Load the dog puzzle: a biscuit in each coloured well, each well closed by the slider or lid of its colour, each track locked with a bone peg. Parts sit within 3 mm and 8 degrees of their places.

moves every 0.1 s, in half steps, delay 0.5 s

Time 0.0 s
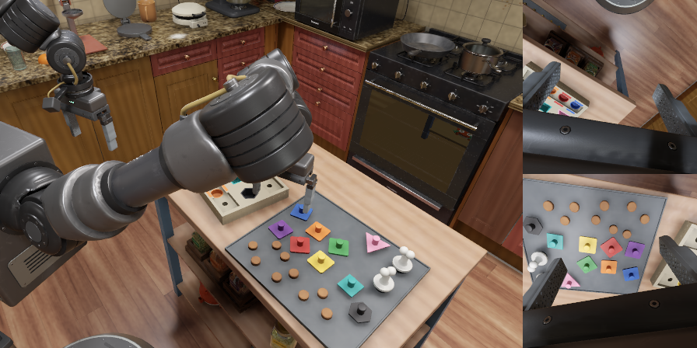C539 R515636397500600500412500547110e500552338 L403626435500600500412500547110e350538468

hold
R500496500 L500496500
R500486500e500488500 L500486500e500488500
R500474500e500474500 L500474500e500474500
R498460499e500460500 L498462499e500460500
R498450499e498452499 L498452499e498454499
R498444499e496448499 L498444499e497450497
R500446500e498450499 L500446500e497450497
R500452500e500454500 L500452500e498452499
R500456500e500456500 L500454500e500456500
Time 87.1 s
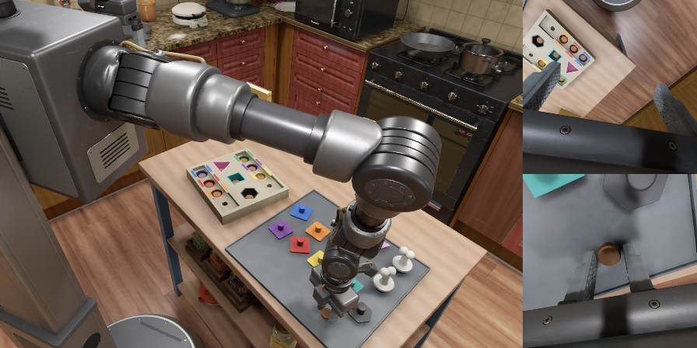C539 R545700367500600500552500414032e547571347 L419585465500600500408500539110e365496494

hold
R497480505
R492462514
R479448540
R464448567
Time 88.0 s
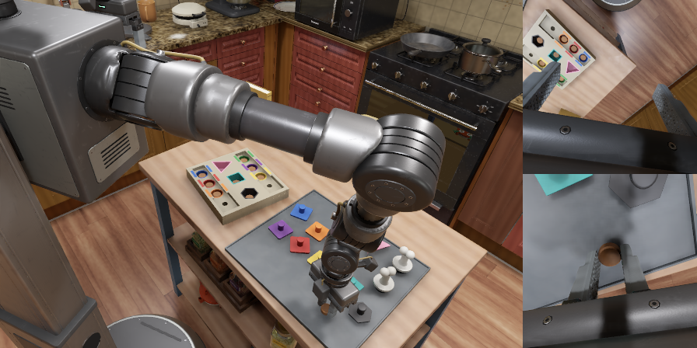C539 R543694371500600500551500414026e546568344 L420585465500600500408500539110e365496494

R445500605500498500500
R443500605
R443500605e515540616
R443500605e508536624
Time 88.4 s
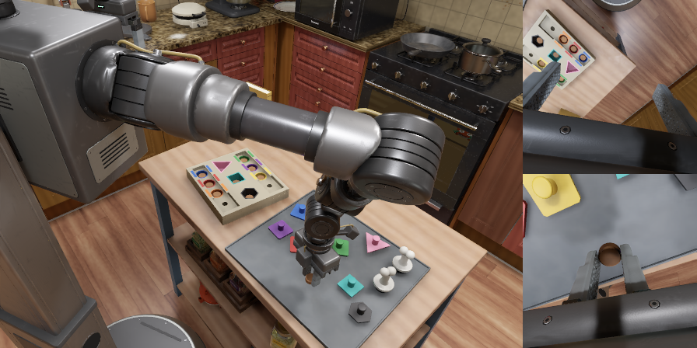C539 R533689389500600500551500414026e549572351 L419585465500600500408500539110e365496494

R445498605e498536626
R443500607e489536625
R443500605e482532623
R446500604e474526621
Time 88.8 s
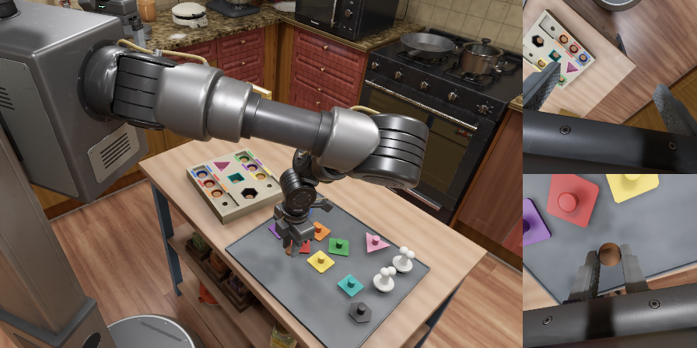C539 R521689410500600500552500415026e552581371 L419585465500600500408500539110e365496494

R444500603e468520620
R444500603
R443498605
R445498605
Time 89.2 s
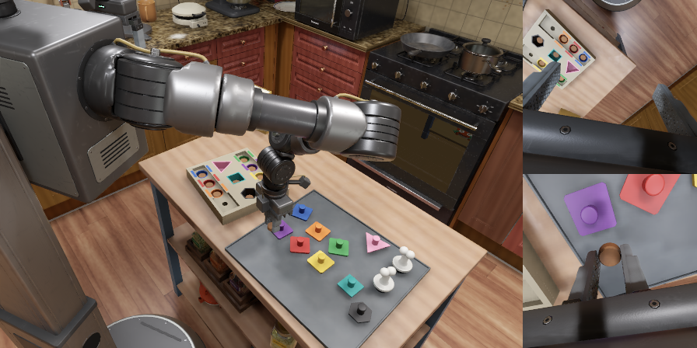C539 R510689431500600500552500415026e550588396 L420585465500600500408500539110e365496494

R445500605
R445500605
R444500603
R444500603
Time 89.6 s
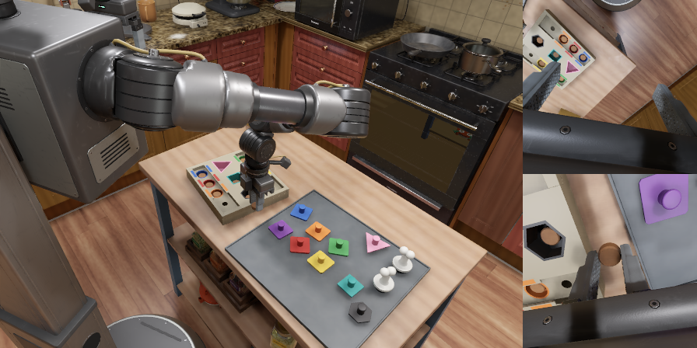C539 R499689452500600500552500415026e542592420 L419585465500600500408500539110e365496493

R443500605
R446500604e421494578
R451502592
R458506582
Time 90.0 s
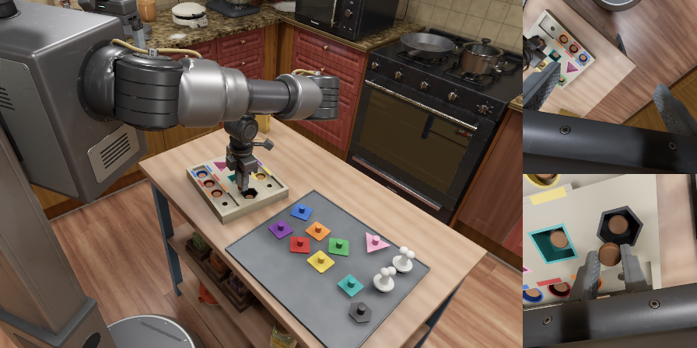C539 R487689472500600500552500415026e530594438 L419585465500600500408500539110e365496493

R470510558
R480512538
R491508518
hold
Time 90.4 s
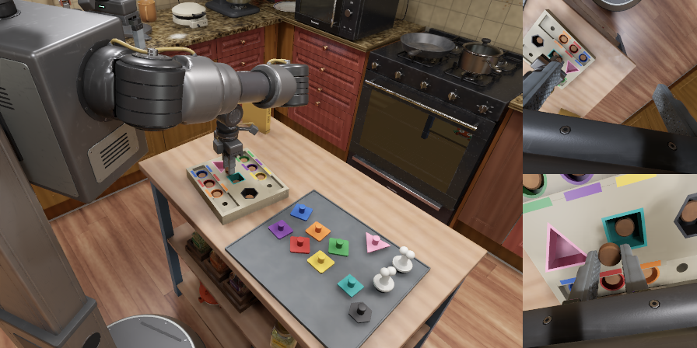C539 R476689493500600500552500415026e514593454 L419585465500600500408500539110e365496494

R500500500
hold
hold
R500508500
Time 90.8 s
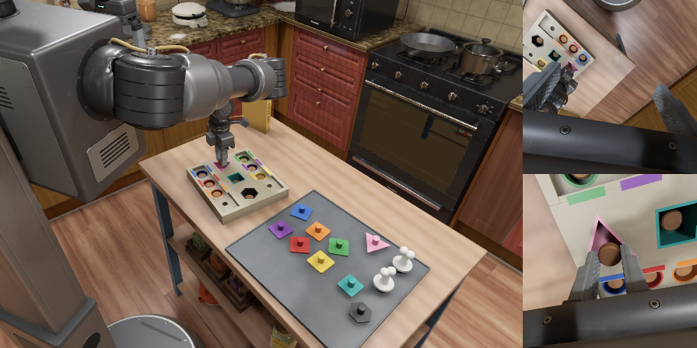C539 R471691502500600500552500415026e505595460 L419585465500600500408500539110e365496494

R500514500
R500516500
R500512500
hold
R500502500
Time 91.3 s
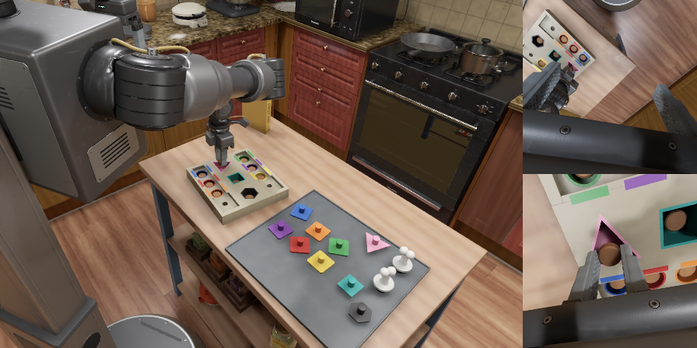C539 R471691502500600500552500415026e505595460 L419585465500600500408500539110e365496494

hold
hold
R500500500500500500506
hold
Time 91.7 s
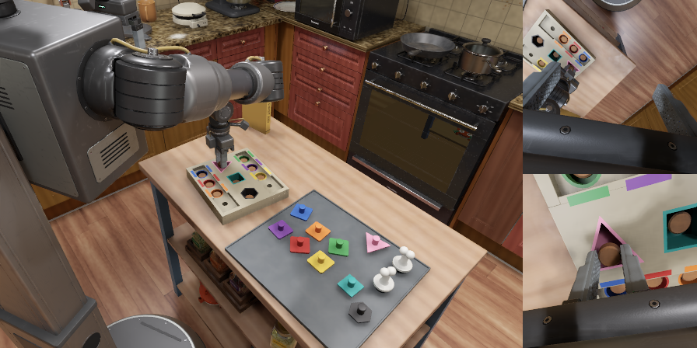C539 R471694502500600500552500415026e504596460 L419585465500600500408500539110e365496494

hold
hold
R501498498
R501496498
R505488495500498500500
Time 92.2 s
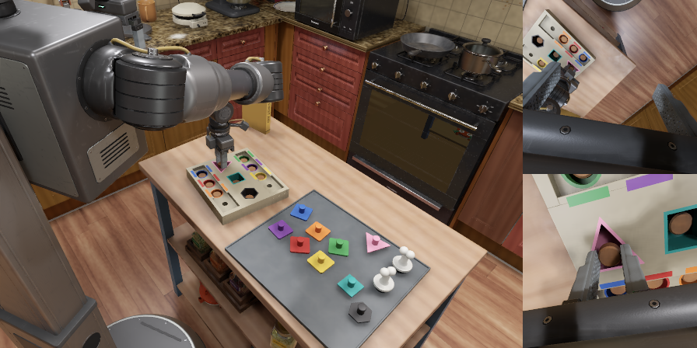C539 R471694502500600500552500415032e504597460 L419585465500600500408500539110e365496494

R513478491500496500500
R533470476500492500500
R557472455500486500500
R578480440500484500500
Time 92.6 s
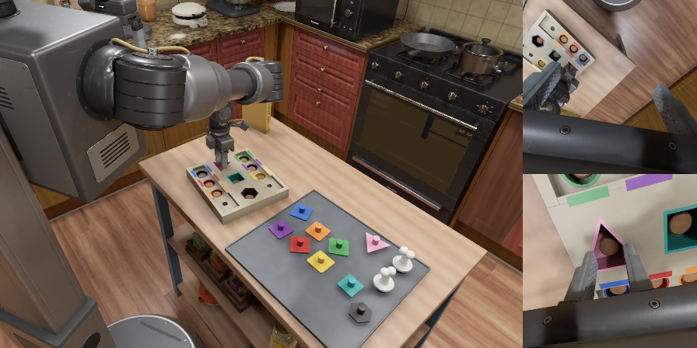C539 R471694502500600500552500415032e504596459 L419585465500600500408500539110e365496494

R588488432500482500500
R589494430500482500500
R591498429500482500500
R589500429500482500500e570480423
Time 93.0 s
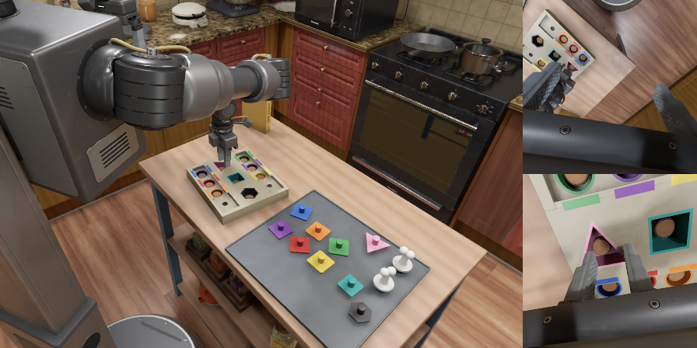C539 R477689497500600500557500418032e512593456 L419585466500600500408500539110e365496494

R589500429498482499500e564476422
R591500429498482499500e558478420
R591500431499482502500e553480417
R591502429499482502500
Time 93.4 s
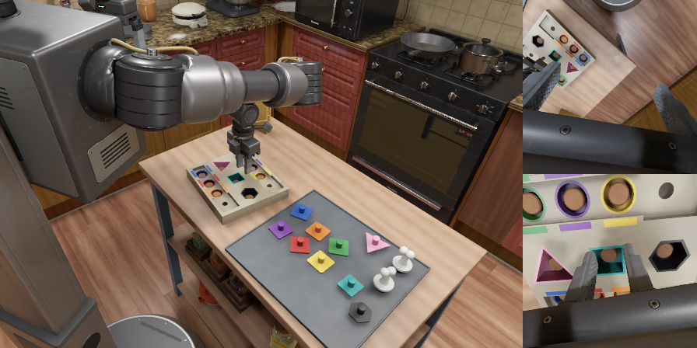C539 R495687484500600501567500425032e529590442 L420585465500600500408500539110e365496494

R591502429500482500500
R584502433500482500500
R576504439500482500500
R560508454500484500500
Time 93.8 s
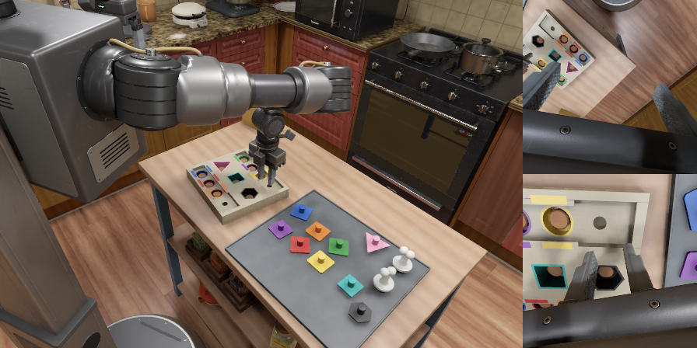C539 R514687470500600500576500434032e541586426 L419585465500600500408500539110e365497494

R542512468501486498500
R523510483501490498500
R510506492
hold
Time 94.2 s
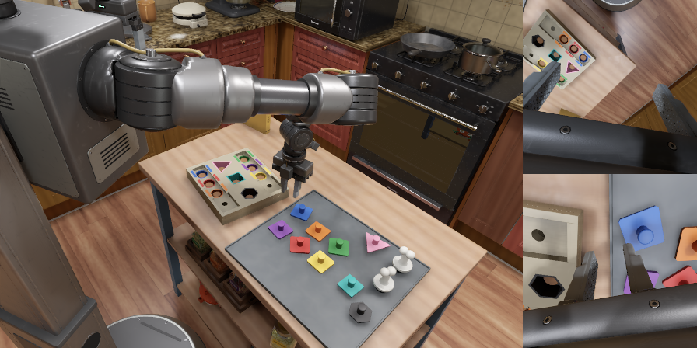C539 R531688457500600500583501444032e548583410 L420585465500600500408500539110e365496494

hold
hold
R499520502
R499538502
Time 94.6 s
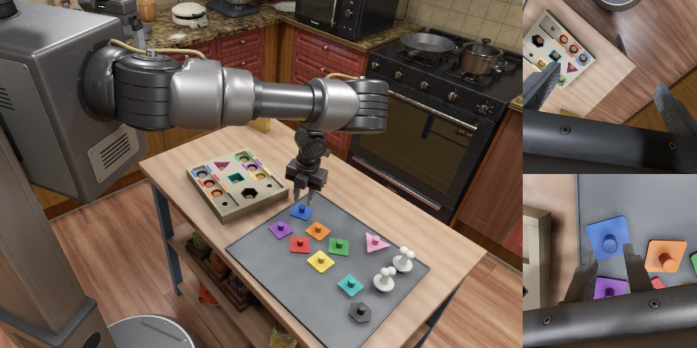C539 R537690452500600500587500451032e549583406 L419585465500600500408500539110e365496494

R500544500
R500534500
R498520499
R498506499500500500500
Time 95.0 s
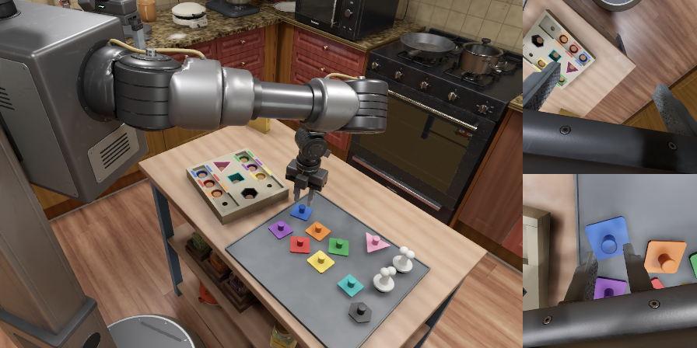C539 R537691453500600500587500451032e549583406 L419585465500600500408500539110e365496494

hold
hold
hold
R500500500500500500468
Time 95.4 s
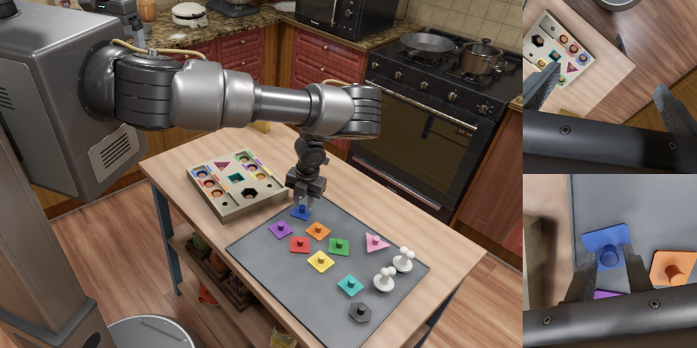C539 R537698453500600500587500451032e548588408 L420585465500600500408500539110e365496494

hold
R500500500
hold
hold
hold
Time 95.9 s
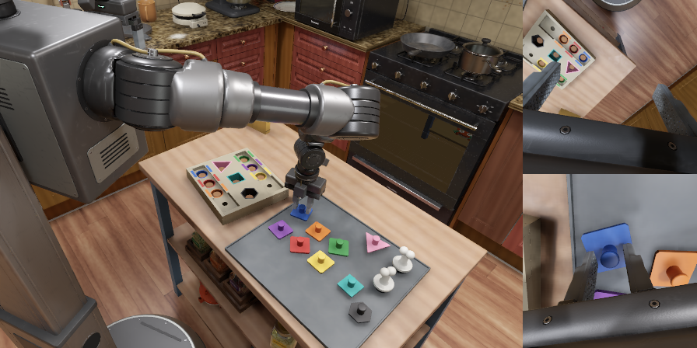C539 R537698453500600500587500451032e548588408 L419585465500600500408500539110e365496494

hold
hold
R494480500
R483462502500504500500
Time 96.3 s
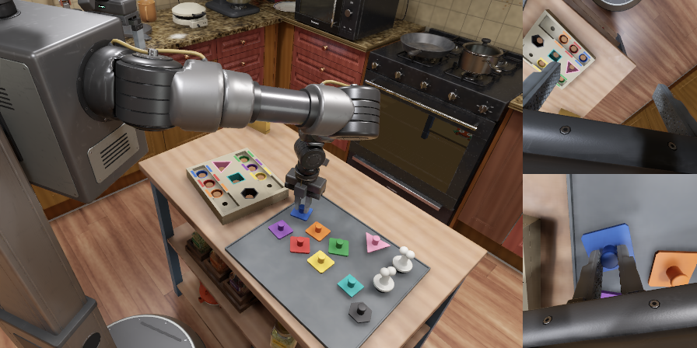C539 R537698453500600500587500451019e548588408 L419585465500600500408500539110e365496494

R453448504500512500500e506472502
R422450504500520500500e500478515
R398460508500524500500
R386478509498526501500
R381490510498526501500
R381498510500526500500
R382502508500526500500
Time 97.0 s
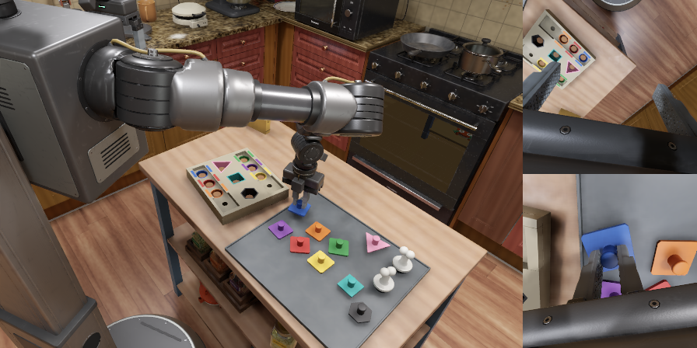C539 R531691453500600500584500446019e549583408 L420585465500600500408500539110e365496494

R384502508500526500500e454528579
R392504509500526500500e450526578
R405506508500526500500e449528569
R431510504499524502500e459526547
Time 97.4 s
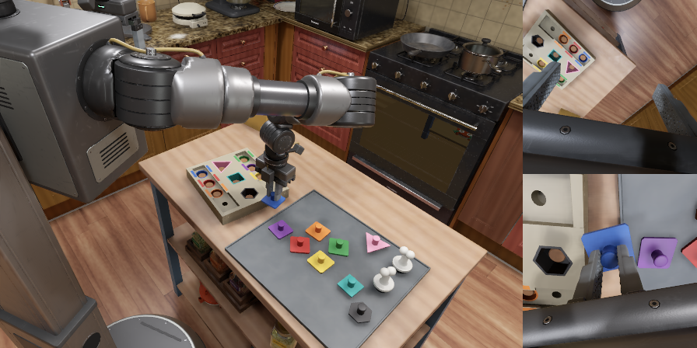C539 R509687455500600500573500432019e544587419 L419585465500600500408500539110e365496494

R456512503499518502500
R479508501500510500500
R492504500500504500500
R498500499
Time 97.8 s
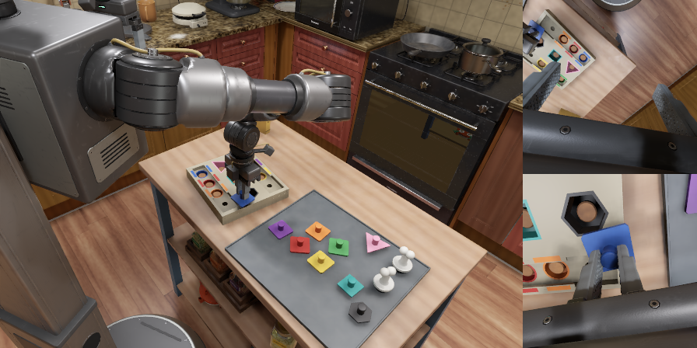C539 R486687456500600500560500420019e534593433 L419585465500600500408500539110e365496494

hold
hold
R500502500
R500506500
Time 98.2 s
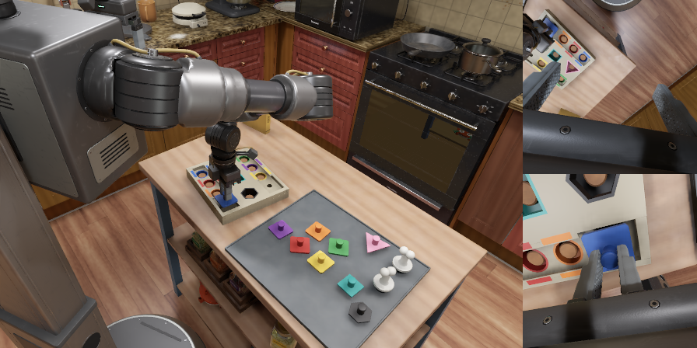C539 R478689457500600500551500414019e530595437 L419585465500600500408500539110e365496494

R500510500
R500512500
R500512500
R500512500
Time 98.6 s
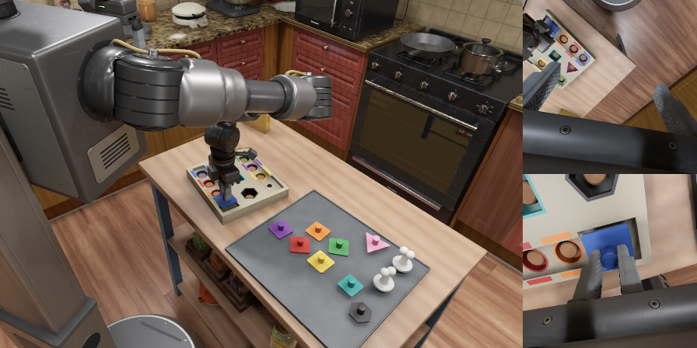C539 R478689457500600500551500414019e530595437 L419585465500600500408500539110e365497493

R500512500
R500512500
R500508500
R500504500
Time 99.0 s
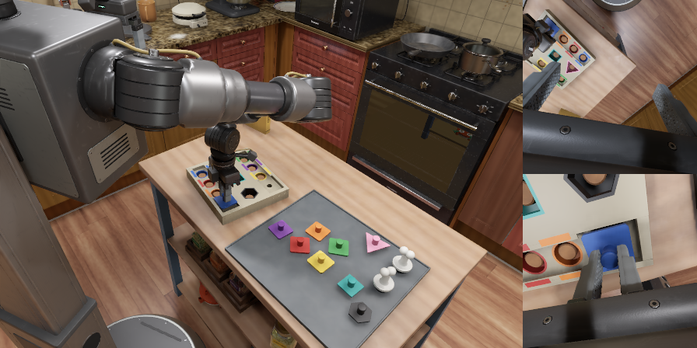C539 R478691456500600500551500414019e530597437 L419585465500600500408500539110e365497494

hold
hold
hold
R491500512
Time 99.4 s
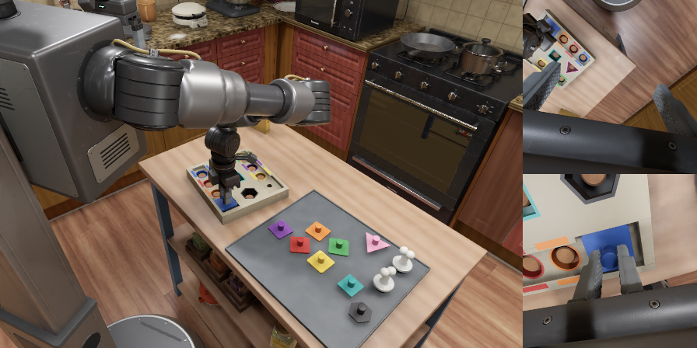C539 R478694457500600500551500414019e529599436 L419585465500600500408500539110e365497494

R482500530
R467498553
R457498569
R450500580
R448500586
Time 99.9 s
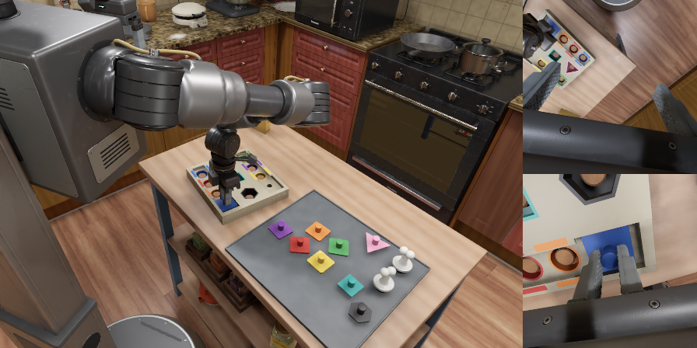C539 R478694457500600500551500414019e529599437 L419585465500600500408500539110e365497494

R448498586
R449498584
R453498575
R461500562e442492540
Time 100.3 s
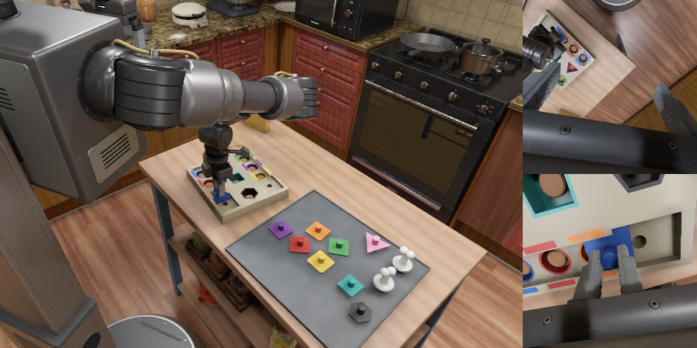C539 R470694470500600500551500414019e520599447 L419585465500600500408500539110e365496493

R471500546
R481498532
hold
R497500505
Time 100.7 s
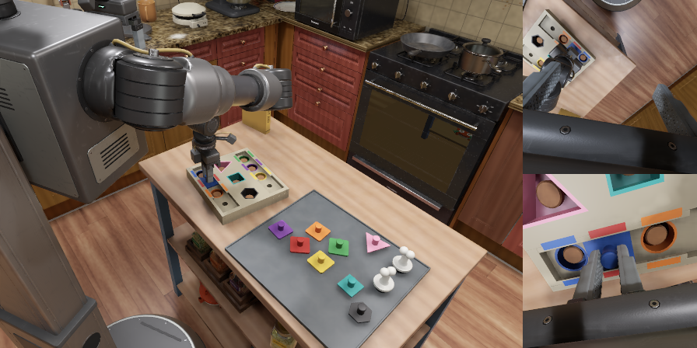C539 R460694486500600499551500414019e506599457 L419585465500600500408500539110e365496493

R500500500
hold
hold
R500500500500502500513
